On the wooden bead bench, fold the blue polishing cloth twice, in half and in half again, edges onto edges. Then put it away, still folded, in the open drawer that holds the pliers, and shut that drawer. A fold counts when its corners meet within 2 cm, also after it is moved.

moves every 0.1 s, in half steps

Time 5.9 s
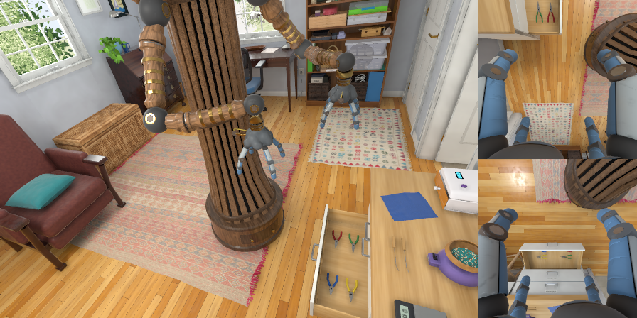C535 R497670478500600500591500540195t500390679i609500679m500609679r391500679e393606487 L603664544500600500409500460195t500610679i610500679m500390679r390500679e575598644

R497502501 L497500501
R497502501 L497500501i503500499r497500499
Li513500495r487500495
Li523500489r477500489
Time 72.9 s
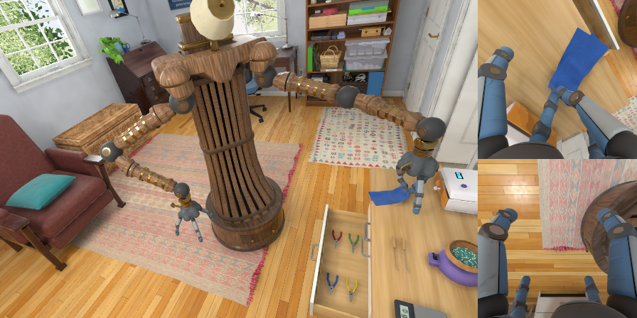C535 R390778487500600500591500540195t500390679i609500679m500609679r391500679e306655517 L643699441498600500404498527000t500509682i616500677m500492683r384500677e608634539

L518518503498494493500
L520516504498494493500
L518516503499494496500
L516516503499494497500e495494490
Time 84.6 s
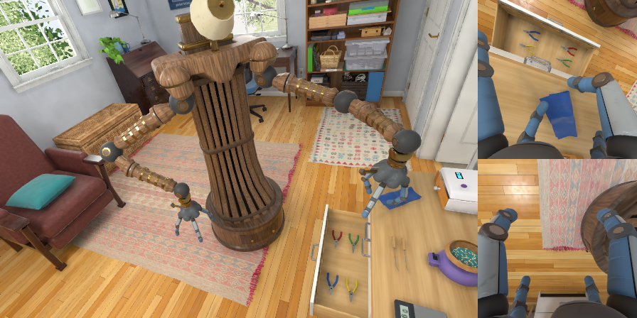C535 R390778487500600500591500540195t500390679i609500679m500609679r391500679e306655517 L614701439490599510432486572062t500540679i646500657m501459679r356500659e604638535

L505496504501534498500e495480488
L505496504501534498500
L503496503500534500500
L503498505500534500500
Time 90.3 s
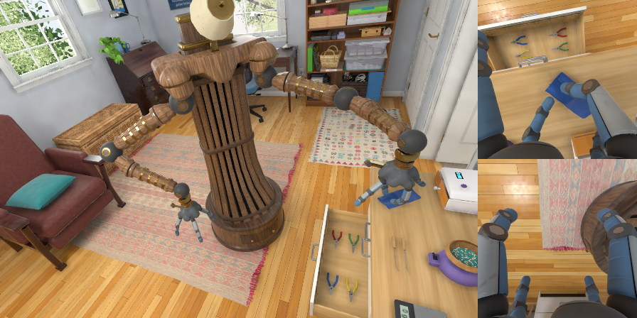C535 R390778487500600500591500540195t500390679i609500679m500609679r391500679e306655517 L622700436499600509476491597024t500522679i646500657m500478679r357500660e603632532

L496502513488496498500t500495500m500505500
L496502513488496498500t500499499m500502499
L496502513487496496500t500495498i499500502m500507497r499500499
L496502513487496496500t500498500i501500500m500503500r497500497
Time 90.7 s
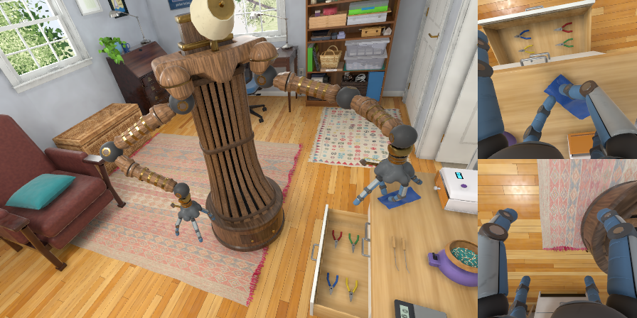C535 R390778487500600500591500540195t500390679i609500679m500609679r391500679e306655517 L621700438502600499473501596014t500517678i646500658m500483678r357500661e609636542

L496502513488496498500t500496499i498500502m500505498r498500498
L496502511488496498500t500493496i494500505m500510494r501500501
L496502511486496498500t500501500i499500500m500499500r496500497
L496504511488498498500t500499500i503500497m500502500r497500497
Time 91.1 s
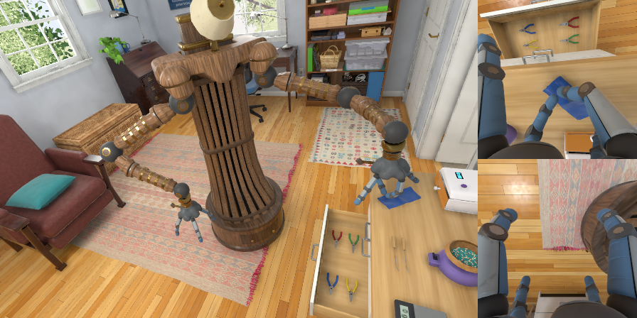C535 R390778487500600500591500540195t500390679i609500679m500609679r391500679e306655517 L621701440504599491470510595003t500512676i639500664m500490675r358500661e613641551

L498512508t500497499i502500498m500506498r501500501
L499518504t500492495i497500502m500512493r507500505e499502497
L499520502t500504502i499500500m500494503r503500503e497500495
L497518501t500506504i512500490r494500494
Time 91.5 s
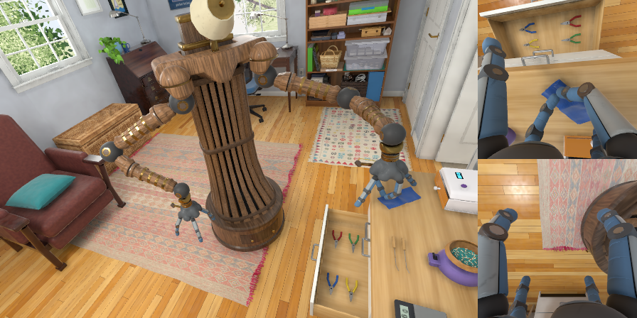C535 R390778487500600500591500540195t500390679i609500679m500609679r391500679e306655517 L621704441503599488470512595003t500513676i633500668m500490675r362500664e614643553

L497516501m500491505
L499514502
L499512502i504500496
L499510502
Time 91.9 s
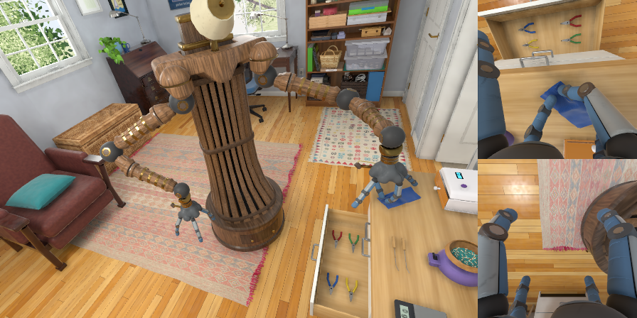C535 R390778487500600500591500540195t500390679i609500679m500609679r391500679e306655517 L621707441503599488470512595011t500515678i644500659m500484678r355500658e613644553

L499508502i501500499r499500500
Lt500502501
Li505500496
Lt500504502
